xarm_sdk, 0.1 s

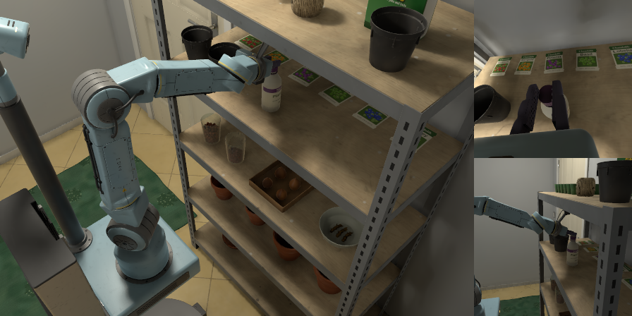R 576 8 168, 93 15 -34, 16 -99 1, 21. Base. Camera -172 -716 901, 44 52 -73, 76 -65 -2
arm.set_servo_cartesian([575.9, 8.3, 168.0, 178.6, -69.9, 10.5])
arm.set_gripper_position(252)
base.move(0.0, 0.0, 0.0)

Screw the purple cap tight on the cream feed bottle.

arm.set_servo_cartesian([579.3, 5.8, 167.5, 178.6, -69.9, 22.8])
base.move(0.2, 0.1, 0.0)
